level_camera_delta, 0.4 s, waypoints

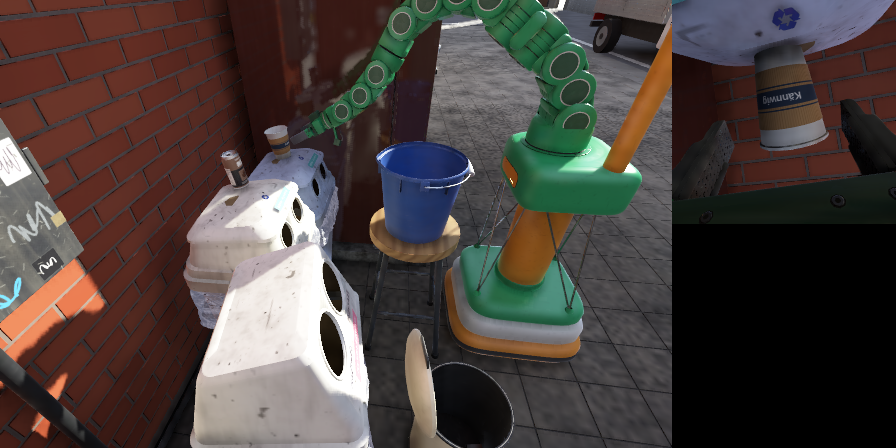R -153 476 1222, -83 50 25, -28 0 -96, 94. Camera 1305, -2 59 80, 100 3 0

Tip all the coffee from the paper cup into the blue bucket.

R414545523502499499500
